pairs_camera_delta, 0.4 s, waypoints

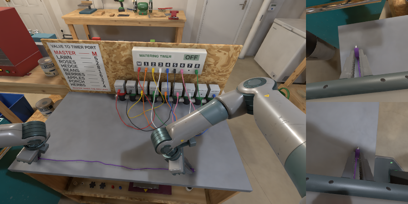R 161 301 624, 50 65 58, -8 69 -72, 13. L -558 264 661, -50 60 63, 8 -69 72, 13. Base. Head 4 44. Camera 671, 0 -72 -70

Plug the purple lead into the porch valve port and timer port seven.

R: position x=-5 y=-12 z=-11 rotation rx=+0.4 ry=+0.1 rz=-0.1 grip=-12 | L: position x=+7 y=-18 z=-17 rotation rx=+0.1 ry=+0.3 rz=+0.3 grip=-13 | base forward=+0 left=+0 turn_left=+0.0 | head pan=-0.1 tilt=+0.0
